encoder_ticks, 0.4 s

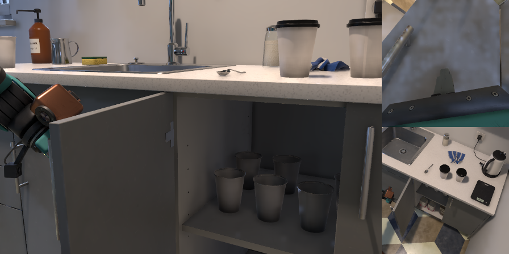R joints -13 9 124 -61 61 88, 673 -35 732, 23 -73 -65, 66 61 -44, 0. Camera 213 -485 972, 85 47 -21, 48 -88 -1
1903,2152,3456,1359,2738,3047,0

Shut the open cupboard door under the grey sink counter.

1906,2173,3467,1318,2738,3106,0
